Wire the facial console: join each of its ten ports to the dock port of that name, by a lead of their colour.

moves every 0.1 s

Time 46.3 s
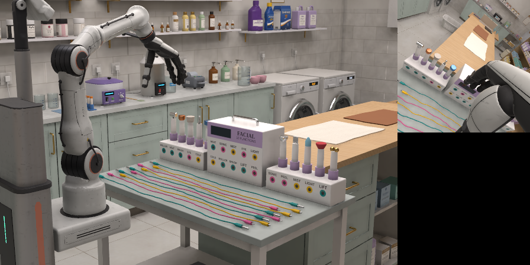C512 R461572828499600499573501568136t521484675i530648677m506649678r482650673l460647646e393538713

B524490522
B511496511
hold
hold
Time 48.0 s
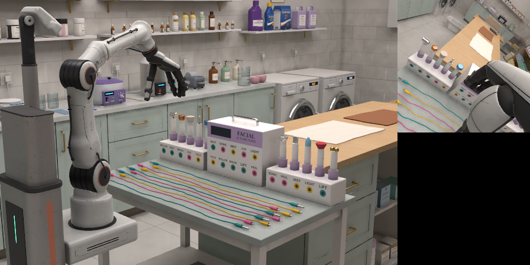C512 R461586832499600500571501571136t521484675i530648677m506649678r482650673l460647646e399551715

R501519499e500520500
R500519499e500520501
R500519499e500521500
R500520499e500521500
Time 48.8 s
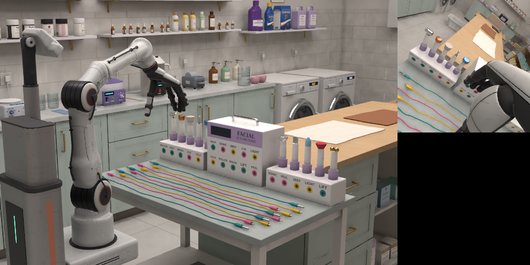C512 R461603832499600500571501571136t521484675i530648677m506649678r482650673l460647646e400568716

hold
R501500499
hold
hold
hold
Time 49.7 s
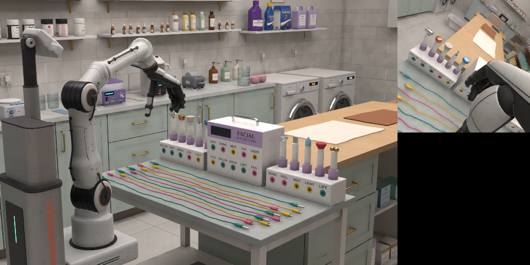C512 R462603832499600500571501571111t521485675i524648676m506587655r483590661l463609655e400569716

Rm503459445r503447427l509427438
Rr502484453l505467436
Rm500497490r501499486l501497467
Rm500499493r501500497l500502490
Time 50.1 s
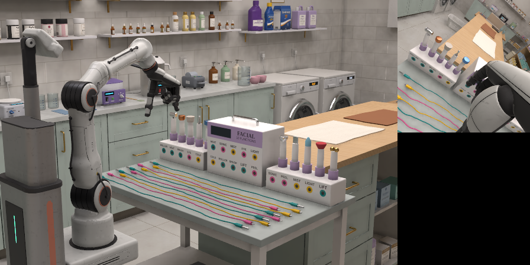C512 R462603832499600500571501571099t521484675i521648676m508561609r486556599l470555589e400569716

Rr500500497l500501496
Rr500500497
Rr500500497
hold
Rr500501498
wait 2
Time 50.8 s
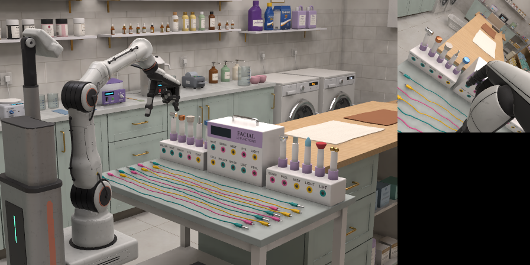C512 R462603832499600500571501571099t521484675i521648676m508562606r486557594l469556585e400569716

hold
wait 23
R505502496501503500500t500505501i500488502
R511505492502507499500t500510501i500482502
R517508488503511499500t500512501i500484501
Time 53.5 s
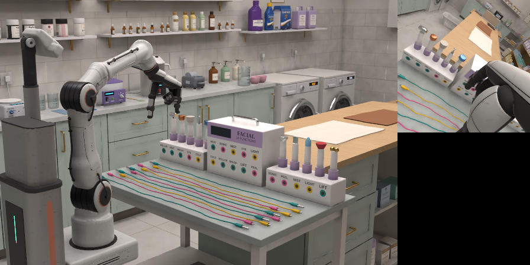C512 R465604830500600502576499565083t522492676i521633678m508562606r486557594l469556585e399569715

R521509486503514499500t500513500i500487500
R526512484503517499500t500512500i500488500
R528513483504519498500t500512500i500487500
R528513481504519498500t500513500i500488496
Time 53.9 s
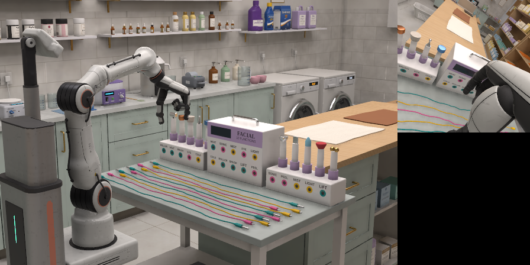C512 R476610824502600507590495543059t522508677i521616678m508562606r486557594l469556585e397569712

R527513481504518498500t500512500i500488488
R528514481503519498500t500510499i502488480
R527514481503519497500t500509494i502489484
R526513481503519497500t500510486i502490492
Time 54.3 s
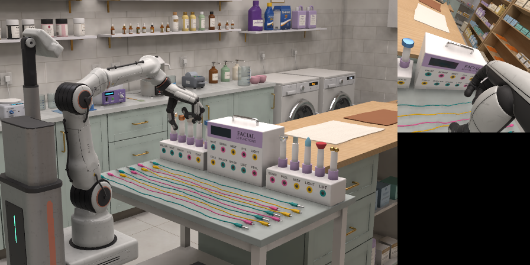C512 R488616816507599512598491517036t522523673i523599657m508561606r486557594l469556585e396570712

R526513481504519498500t500509483i501490498
R527514481504519498500t500504490i501495500
R526515481503519498500t501507492i500497500
R526514481503519498500t502511495i500498500
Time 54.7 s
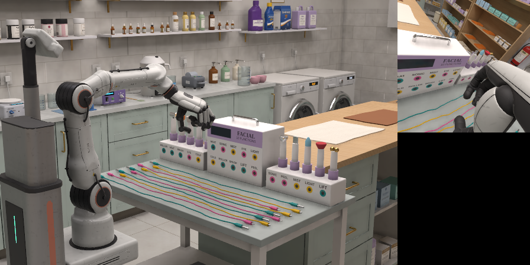C512 R498621809512598515599489491025t522531658i524593657m509561605r486557594l469556585e396569713

R526514481503519498500t502510496
R526514480503519498500t500496501
R525514480503519498500t500502498i501493497m500501498r500500498l501500498
R526514480503519498500t500501500i500499500m500501500r499500500l501500500
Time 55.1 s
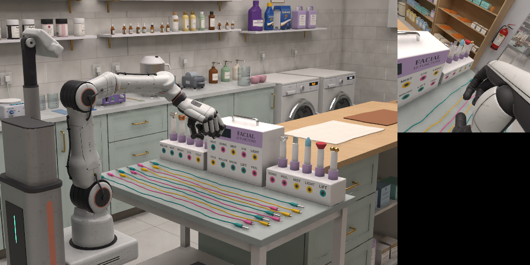C512 R511628799519597516591488460016t524538655i525588655m509562604r486557593l470556584e399569718

R526514481504519498500t501504498i500499499r500500501
R525513481504519498500t501510497i501493497m500500498r500501498l500500498
R525514480503520498500t501503500i500501500m500500501r500500501l500500499
R526514480503519498500t500500501r500500501l500500501
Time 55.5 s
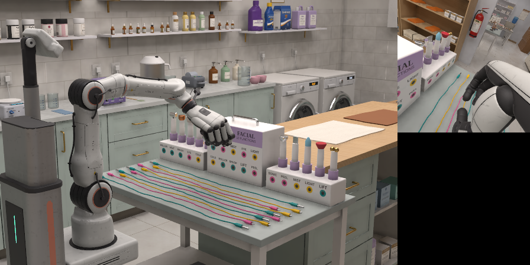C512 R521633792525595516577490438007t525545653i525586654m509562603r486557592l470556583e404568724

R526514481503519498500i499505502l500500501
R525513481503519498500
R526514481503519498500
R526514482504519498500
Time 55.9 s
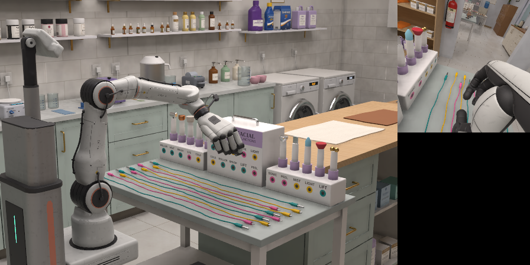C512 R534640782532594512554493416013t524542654i525591656m509562606r486557594l469556584e412569732

R526514482504519498500
R527513482503519498500
R528514483503519498500
R528514483504519498500
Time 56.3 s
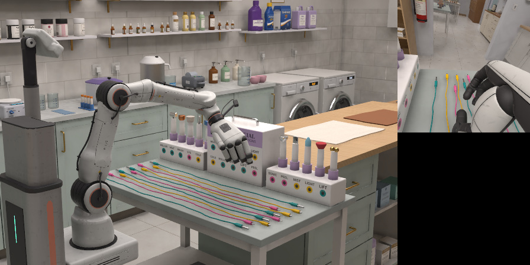C512 R545646775537593508531496405013t524542654i525591656m509562606r486557594l469556584e424572739

R529514483504519498500
R529513484504519498500
R530513486504519498500
R531513486504519498500
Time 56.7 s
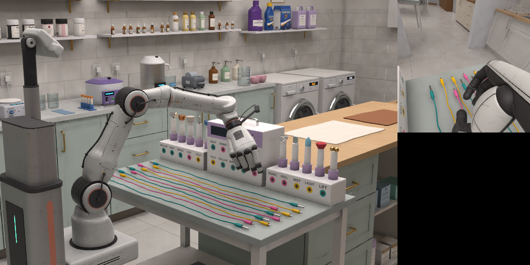C512 R560652768541591502498503400013t524542654i525591656m509562606r486557594l469556584e439579746

R533513487504518498500
R535513489504518498500
R535513491504518498500
R532513491503517498500
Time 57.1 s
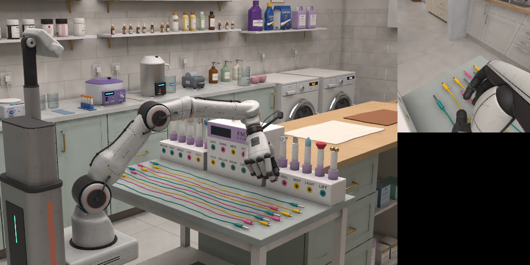C512 R575659763542591495470509405013t524542654i525591656m509562606r486557594l469556584e458593752

R529512491503514498500
R527514492503512498500
R525519491502511498500
R521522491502508498500
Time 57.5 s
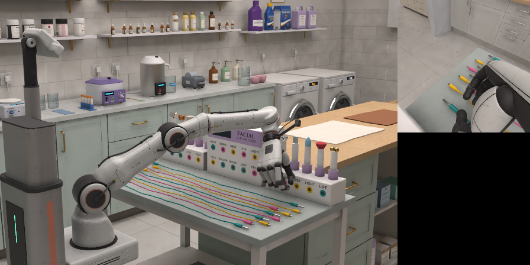C512 R586667759542590491453513413013t524542654i525591656m509562606r486557594l469556584e475613755

R515520492
R508513495500501499500
R502506499
R500500500
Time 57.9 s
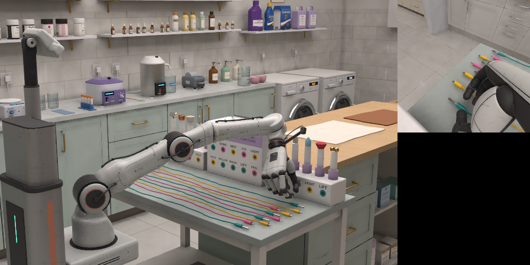C512 R590672757543590490451513414013t524542654i525591656m509562606r486557594l469556584e479622755

R499498500
hold
R498501499t500504500i500496500
R497506497i500498500m500500499r500500499l501500500
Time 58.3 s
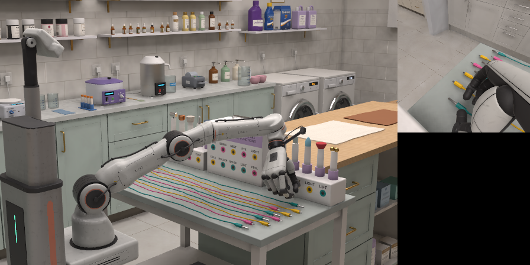C512 R589673757543590490451513414010t524544654i525589656m509562605r486557594l469556584e479621755

R496511496501500500500t500502500i500499500m500499500r500500499
R496513496i500499500m500500501
R497513497t500503498i500496498m500500498r500500498l500500498
R497511498t500507497i501493497m500499495r500500496l501500496
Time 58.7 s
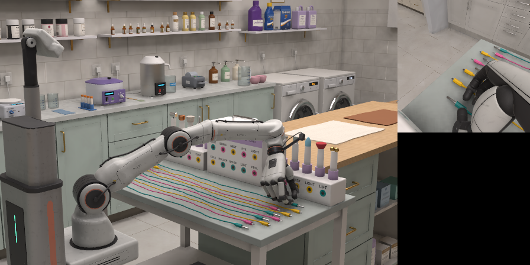C512 R588679755543590491451514414006t524547653i525587655m509561604r486557592l470556583e477617754

R498509499t500502501i500497501m500501501r500500501l500500501
R499506499t500501502i500497502m500501503
R499503500t500501502i500497502
Rt500503500i501495500
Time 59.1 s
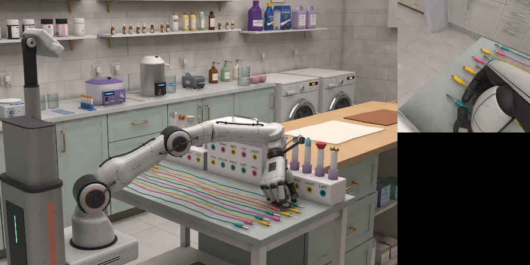C512 R588681755543590491451514414001t525550655i525583657m509562605r486557594l470556585e477617754

R499499500t500504500i501494500
Rt500504500i501494500
Rt500499500i500499499
Rt500503497i500497497m500500498r500500498l501500498
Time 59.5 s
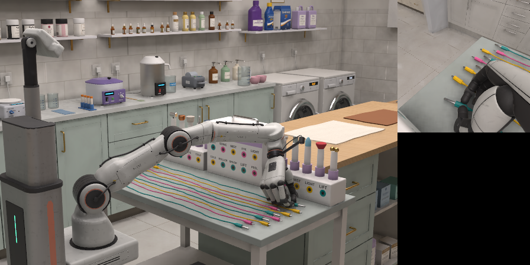C512 R588681755543590491451514414000t524551655i526579657m509562605r486557594l470556585e477617754

Rt501507496i501494496m500499495r500500496l501500496
Rt501509496i501492496r500500496
Rm500500495r500500496l501501496
Rt502510496m500500495r500500496l501501496
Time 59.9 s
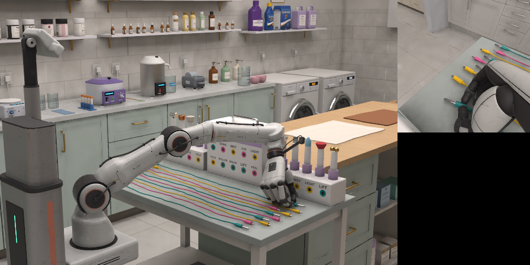C512 R588681755543590491451514414000t524551655i526579657m509562599r486557589l470556579e477617754

Rt501508497i501494497r500500496
Rt501505498i501496498m500500496r500501496l500501497
Rm500500496r500501496l500501497
R498498499m500500496r499501496l500501497
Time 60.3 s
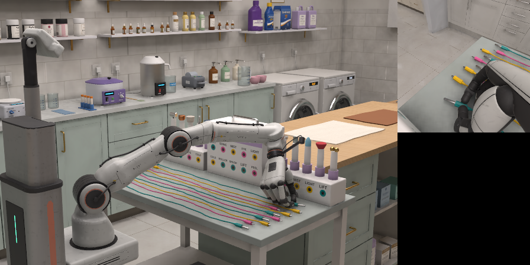C512 R588681755543590491451514414000t524552655i526579657m509561593r486558583l470558575e477617754

Rm500501497r499501497l500501497
R498498500m500501497r499502498
Rm500502498r500502498l500501499
Ri501495498m500502498l500501499
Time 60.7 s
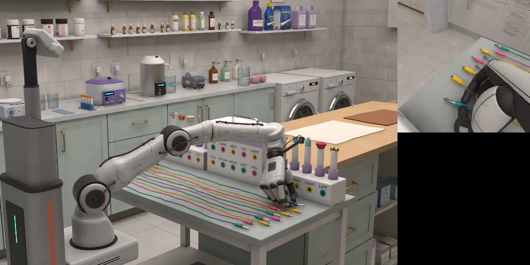C512 R588681755543590491451514414000t524552655i526579657m509563590r486560580l469559573e477616754

Rt501505497r500502498
R498494500t501506497
R498487500
R496478501500499499500
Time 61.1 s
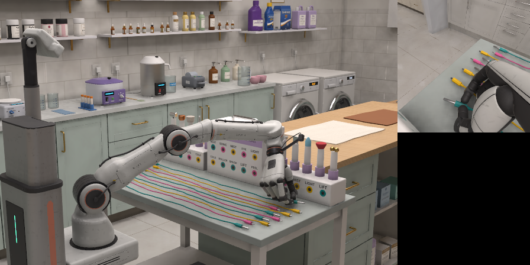C512 R588678755543590491452514414000t525552655i526579657m509564589r486561579l469560572e477616754

R494470502500497499500i501494497
R488464504499493500500
R481461505499489500500t501507496i501493496
R476460505499485500500t501509496i501492496
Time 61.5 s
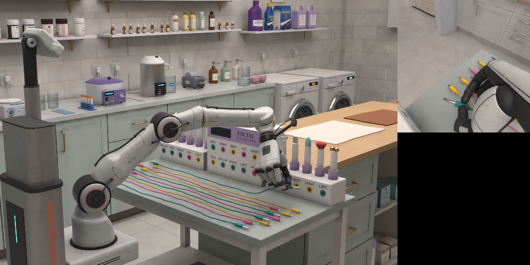C512 R582663757545589496463514408000t525552654i526579657m509564589r486561579l469560572e469603752

R473461505498483500500
R472465507498483500500
R471468510498482500500
R470473514498482500500
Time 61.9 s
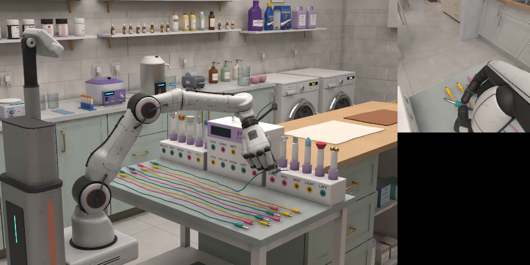C512 R570648762545589506490511401000t524552655i526579657m509564589r486561579l469560572e450585746

R469481518498483500500
R468490525498483500500
R467499531498483500500
R467506535498483500500
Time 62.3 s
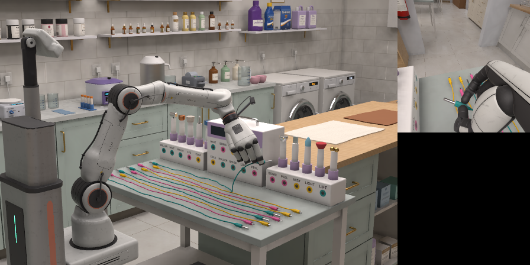C512 R557645774543589514516508402000t524552655i526579657m509564589r486561579l469560572e434576742

R468513536499484501500
R468516537499485501500
R469516536499486500500
R469516537499485500500
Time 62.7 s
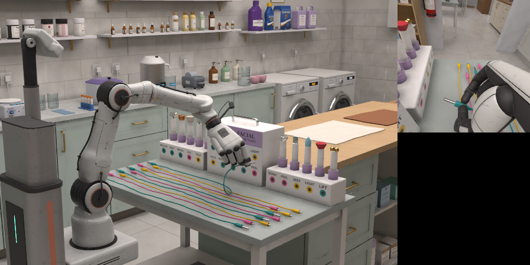C512 R545651789540590520535505407000t524552655i526579657m509564589r486561579l469560572e425572741

R469516537499485500500
R469516537499485501500
R470516537500485501500
R471517537500485501500
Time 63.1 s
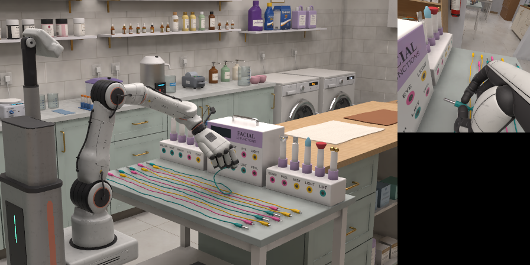C512 R529660808533590527558503418000t524552655i526579657m509564589r486561579l469560572e420571741

R471517537499486500500
R480516535499488500500
R494515532500491501500
R505513525501495501500
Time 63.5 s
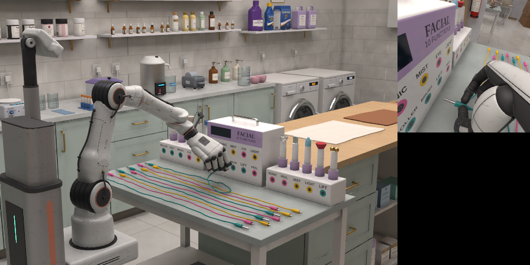C512 R523667823529591530570502428000t524552655i526579657m509564589r486561579l469560572e420572745

R510509516
R509504508501499500500
R505501502
hold
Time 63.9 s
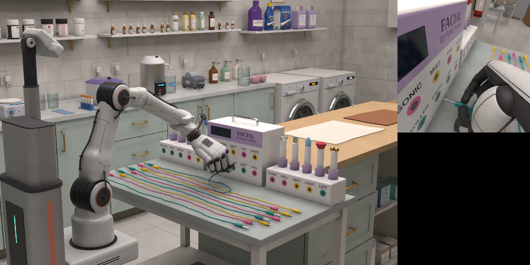C512 R526669827528591531570502429000t524552655i526579657m509564589r486561579l469560572e423574750

hold
hold
hold
hold
